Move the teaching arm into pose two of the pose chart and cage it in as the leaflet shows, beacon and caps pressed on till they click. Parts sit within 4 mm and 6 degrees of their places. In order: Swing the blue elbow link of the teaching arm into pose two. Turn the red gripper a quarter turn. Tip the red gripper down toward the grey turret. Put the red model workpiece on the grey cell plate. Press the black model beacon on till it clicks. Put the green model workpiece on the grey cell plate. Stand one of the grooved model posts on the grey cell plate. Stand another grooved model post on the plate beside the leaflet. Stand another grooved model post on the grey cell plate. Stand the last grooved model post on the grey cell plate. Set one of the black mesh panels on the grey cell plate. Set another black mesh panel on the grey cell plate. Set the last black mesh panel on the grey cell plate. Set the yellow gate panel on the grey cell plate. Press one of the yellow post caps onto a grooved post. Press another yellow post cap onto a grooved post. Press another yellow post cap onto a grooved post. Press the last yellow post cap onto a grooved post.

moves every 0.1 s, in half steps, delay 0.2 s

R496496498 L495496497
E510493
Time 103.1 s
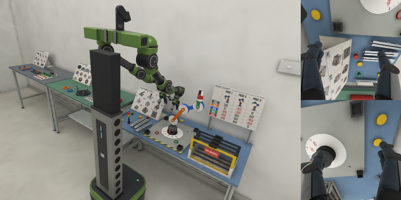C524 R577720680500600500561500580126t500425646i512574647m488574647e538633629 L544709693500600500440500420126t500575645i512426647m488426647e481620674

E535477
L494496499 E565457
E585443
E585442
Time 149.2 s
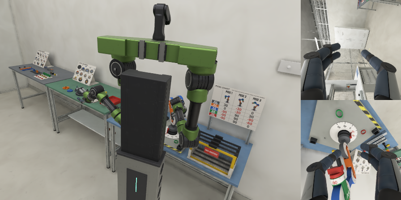C524 R564688595487587548401494485045t500468646i512530647m488531647e565660483 L366641581416507553506600496050t500534646i512467646m488468646e476658511

B533561500
B533562500
B534563500
B534564500
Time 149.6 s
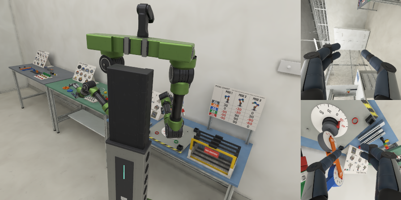C524 R543688618487587548401494485045t500468646i512530647m488531647e544660505 L345641604416507553506600496050t500534646i512467646m488468646e456658533

B533563500
B532561500
B532560501
B531558501
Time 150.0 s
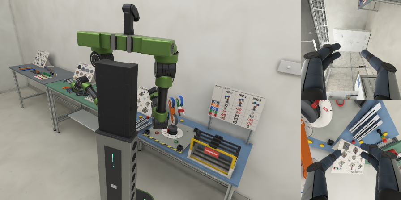C524 R522688641487587548401494485045t500468646i512530647m488531647e523660528 L323641627416507553506600496050t500534646i512467646m488468646e434658557

B529555500
B528551500
B526548500
B523544500
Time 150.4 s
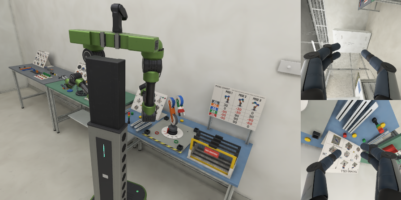C524 R503688661487587548401494485045t500468646i512530647m488531647e504660549 L304641648416507553506600496050t500534646i512467646m488468646e416658577

B520539500
B518534500
B515528500
B512523500
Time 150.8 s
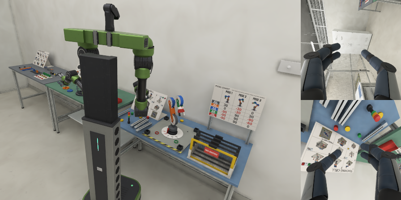C524 R489688676487587548401494485045t500468646i512530647m488531647e491660563 L291642662416507553506600496050t500534646i512467646m488468646e402658592

B509517500
B506511500
B503505500
hold
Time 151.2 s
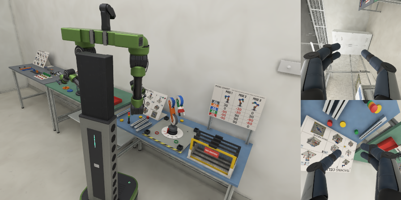C524 R483688683487587548401494485045t500468646i512530647m488531647e485660570 L285642669416507553506600496050t500534646i512467646m488468646e396658598

hold
hold
hold
hold
